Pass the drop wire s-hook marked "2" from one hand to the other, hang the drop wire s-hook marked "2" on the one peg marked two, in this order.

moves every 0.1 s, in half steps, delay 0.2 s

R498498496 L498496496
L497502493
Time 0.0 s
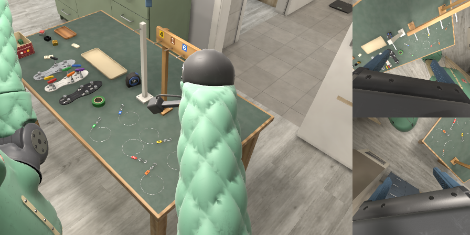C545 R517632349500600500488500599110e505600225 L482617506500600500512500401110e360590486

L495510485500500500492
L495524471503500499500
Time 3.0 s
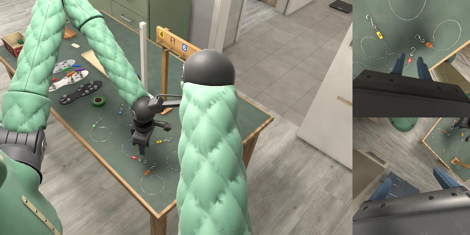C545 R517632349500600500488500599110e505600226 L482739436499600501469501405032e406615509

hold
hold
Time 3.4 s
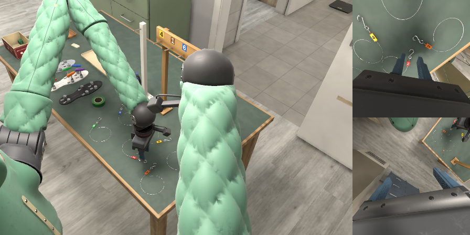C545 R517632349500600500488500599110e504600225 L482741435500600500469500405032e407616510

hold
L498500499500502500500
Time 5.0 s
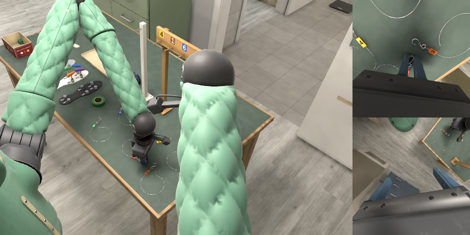C545 R517632349500600500488500599110e505600226 L482752435500600500466500406014e416621511

hold
R499500502501502503500 L498492499
R502506508502502508486 L498478499
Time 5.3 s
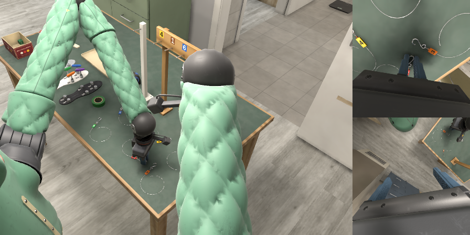C545 R517632349500600500488500599110e505600226 L482752435500600500466500406014e416621511

R506512520505506515500 L498454499
R508518529506508520473 L499434497
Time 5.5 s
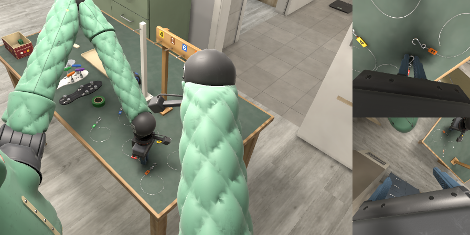C545 R518633350497600500489499599110e506601227 L482751435500600500466500406014e414620511

R508522536507510526500e540530534 L502418497499500497500e453472492
R511526542509512531488e543536537 L505412496496502495500e443480497
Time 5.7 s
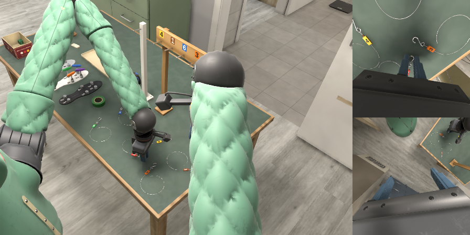C545 R519635354489599503492497600083e509603229 L482744435500600500466500406014e410618510

R508526543509514531500e543542537 L513420491491504492500e444504507
R507526542509514531489e543546534 L522430488484504488500e448528519
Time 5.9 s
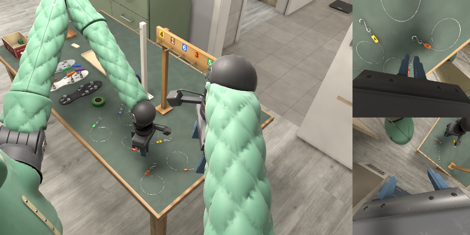C545 R520638359478597506498493600071e513607233 L483734435502600499465499406014e402615510

R507524542510514532500e541548528 L531434484479504484500
R505522541510514532489e540548527 L537440483477506481500
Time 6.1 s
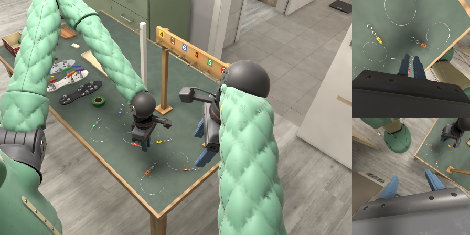C545 R521641364466594510504490599060e517611236 L485727434506600493464496407014e394618511

R503522540509516531500 L538440481476506478500
R503518537510516530490 L536440480476506478500
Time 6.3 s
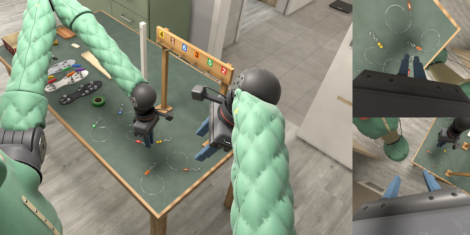C545 R522644369456588516511488599049e520616238 L490720432513598484461490408014e389624514

R501518536511516531500 L534438479477506476500
R501518536511516531490 L533438481477504476500
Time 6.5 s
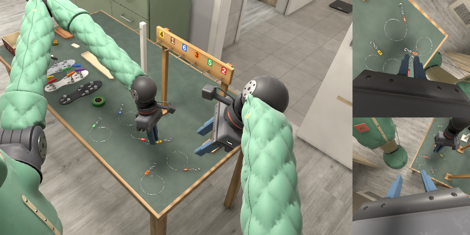C545 R522646374447582521518487597039e524620240 L494714431521595475458486410014e384632518

R501518536511516531500e529552518 L532438480475504475500
R500516538511514531500 L531438481477506473500
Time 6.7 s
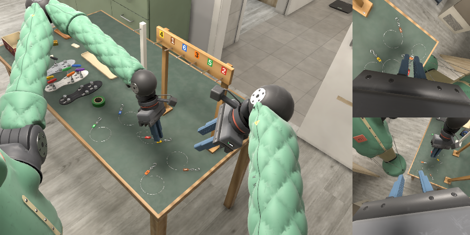C545 R522648378439574527526486596029e527626241 L498707429529590467455482412014e381640521

R498516537511516531500 L530436483478504474500e498576518
R498514537511516531497 L528434482478504474500e503568514
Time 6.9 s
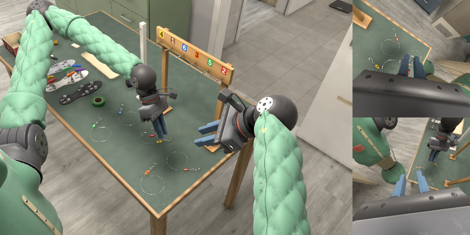C545 R523650382433566534533486593029e529631242 L501701427537583459451479415014e379650523

R499514532511516531500 L526434481479504473500e504566512
R496514533511516531500 L523436482481504474500e507562511
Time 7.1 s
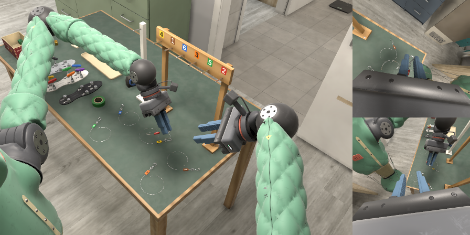C545 R523652387428556540540487591026e532637242 L505694425544576452448477418014e378656524

R496512533511516531500 L522434483481504474500e509552508
R499512532511516531500 L521434482482504472500e507542507
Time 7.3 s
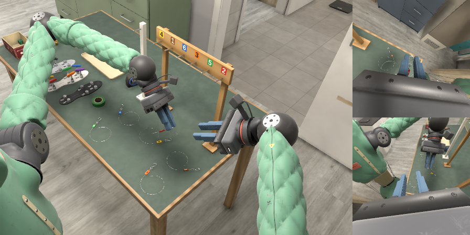C545 R523654391424546547547488588026e534643243 L508687423550568446444477420014e378661525

R499512532511516531500 L520432484481504469500e510538504
R497512531511516531500 L518432483480506471500e511534505
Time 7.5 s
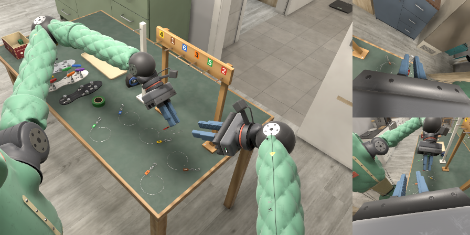C545 R523656395422535553553491584026e536650243 L511680422556558441441478422014e378664526

R497510531512516529500 L515430484482506472500
R497510531512518529500 L515432484483504470500
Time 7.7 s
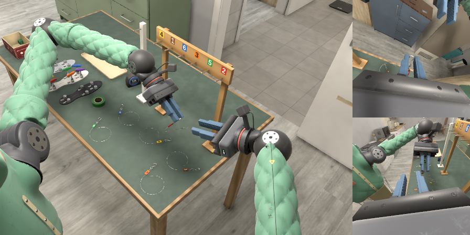C545 R522658399423521560560495580026e537657243 L514671420561545435436479426014e378666526

R497512531511518531500 L513432482484504469500
R498512529511516531500 L511432483486506470500
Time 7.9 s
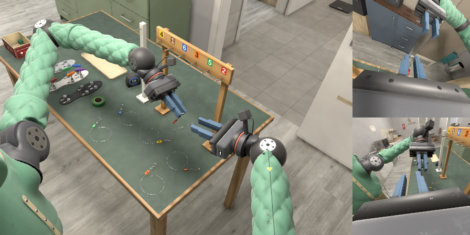C545 R522659402424513564564498577026e539664243 L515665419564537432434482427014e379669526

R497508524512514526500 L509438486488506474500
R498508522511512524500e506566513 L506446487489504476500
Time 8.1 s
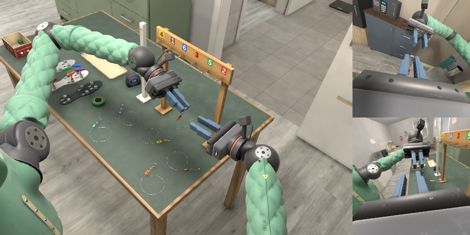C545 R522661406427502569569503573026e540673244 L517658417566526429430486430014e381672527

R497504512508510517500e505544510 L502460489492504483500
R496500507504506509500e503534511 L500474493495502490500
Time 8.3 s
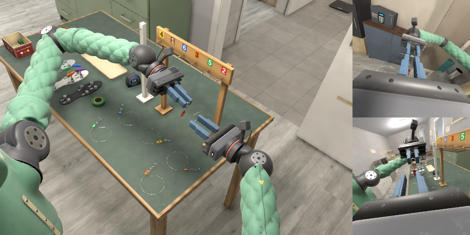C545 R522662408431492572572507569026e540679245 L518652416567518427428490431014e383676527

R497498501502502504500e503522511 L498486496
hold
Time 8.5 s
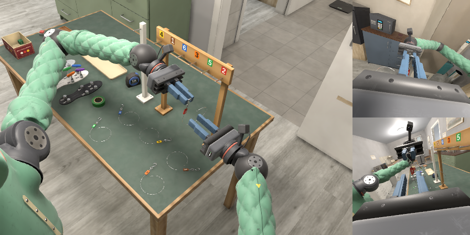C545 R522662410433489574573509568026e540683245 L518650415566513426427491432014e385679528

hold
hold
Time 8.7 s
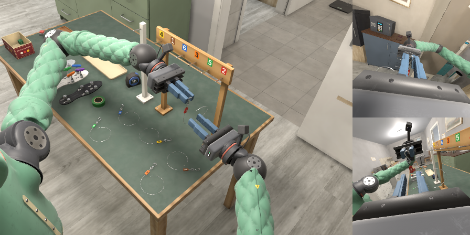C545 R522662410433488573573509568026e540683245 L518649415567513426427491432014e385679528

hold
hold
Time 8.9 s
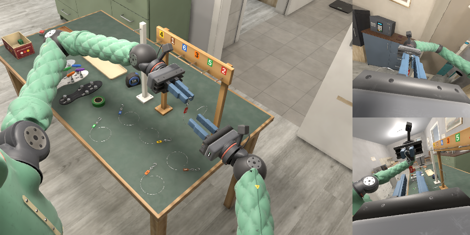C545 R522662410433488573573509568026e540683245 L518649415567513426427491432014e385679528

R496494495 L495496497
L493494496
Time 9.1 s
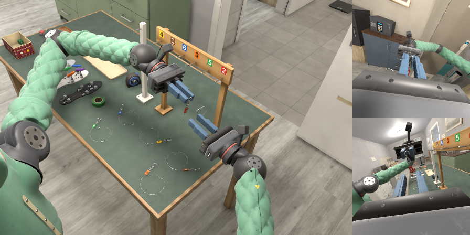C545 R522662410433488573573509568026e540683245 L518649415567513426427491432014e385679528

hold
hold
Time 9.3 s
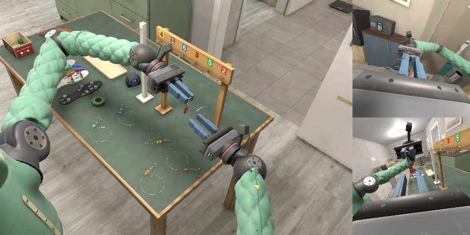C545 R522662409433488573573509568026e540683244 L518649415567513427427491432014e385679528

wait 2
R493494503502500501500
R486492510 L497498498
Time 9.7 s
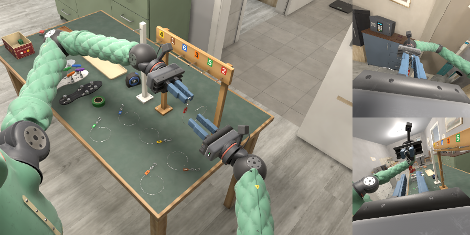C545 R522662409433488573573509568026e540683245 L518649415567513426427491432014e385679528

R478492519503500502500
R472490525502500504500
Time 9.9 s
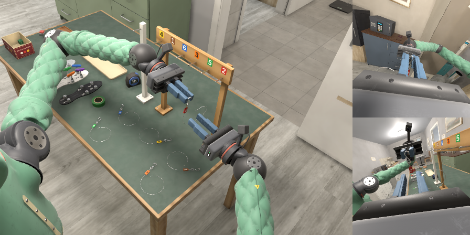C545 R521662410433487573573509568026e540684246 L518649415567513426427491432014e385679528

R472492525502500504500
R474492522
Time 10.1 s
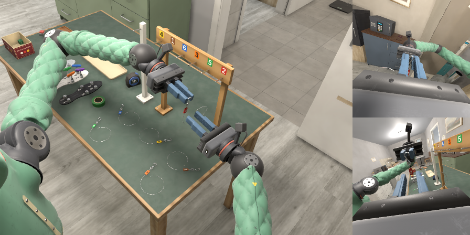C545 R519661413433486573573509568026e541685249 L518649415567513426427491432014e385679528

R482494514
R489494507
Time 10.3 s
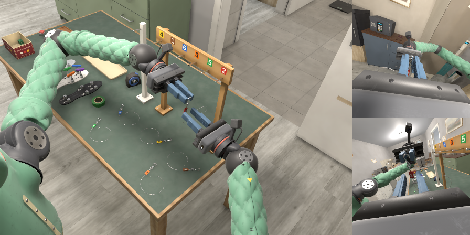C545 R516660416434484573573509568026e541686251 L518649415567513426427491432014e385679528

hold
R497496498
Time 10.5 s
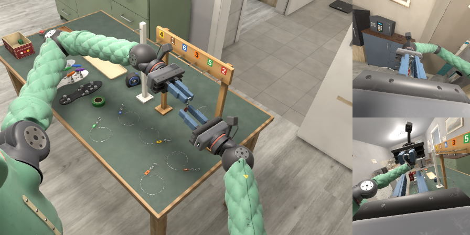C545 R514660417434484573573509568026e541686252 L518649415567513426427491432014e385679528

R498496496500500500474
hold
